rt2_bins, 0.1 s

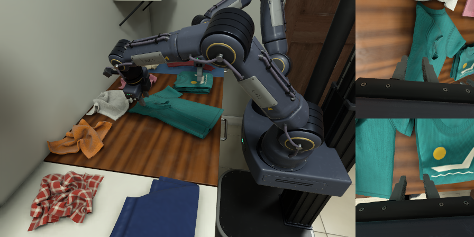R 385 -183 902, 0 0 -100, 1 -100 0, 34. L 564 73 921, -1 -41 -91, -10 -91 41, 29. Base. Camera 286 719 1349, 18 -78 -61, -98 -21 -3

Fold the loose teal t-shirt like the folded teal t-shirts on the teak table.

0 128 128 128 128 128 128 176 128 117 121 123 130 133 187 128 128 128
